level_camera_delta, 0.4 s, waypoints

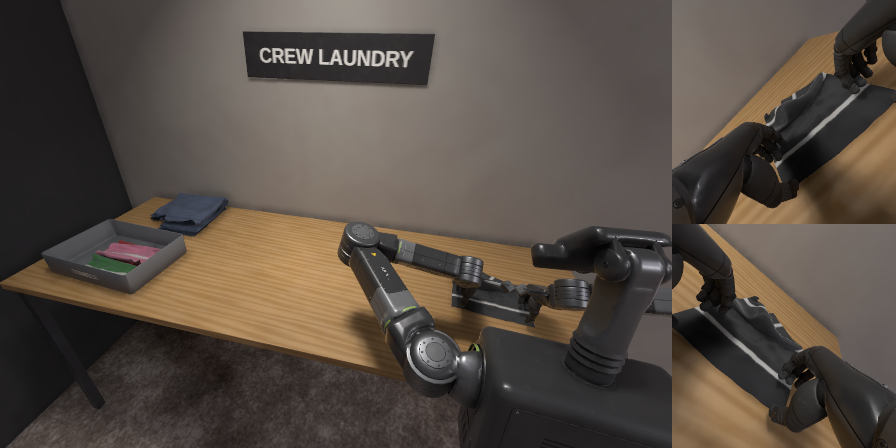R 597 695 681, 2 100 9, 23 -9 97, 38, tips 15 20 125, 21 73 125, 4 73 125, -13 74 122, -28 75 109. L 433 695 743, 4 100 8, -48 9 -87, 46, tips 15 -22 124, 21 -93 126, 4 -73 125, -12 -77 122, -28 -98 105. Base. Camera 733, 1 50 87, 100 -2 0

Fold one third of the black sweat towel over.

R500500500500500500501t500500500i500500500m500500500r500500500l500500500 L500500500500500500493t500502500i500519500m500500500r500503500l500511503
